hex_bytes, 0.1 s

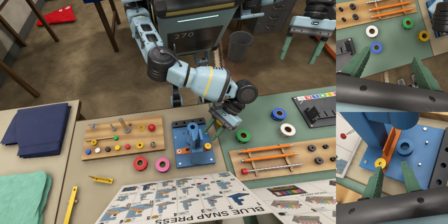R 105 662 304, -55 73 -41, -59 0 80, 34. L 395 455 475, -20 85 -49, -93 -1 36, 78. Base. Camera 734, -8 84 53, 100 9 0

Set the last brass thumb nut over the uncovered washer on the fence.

83F8FA7D88387D07B5B068008008008008008004AC800800800
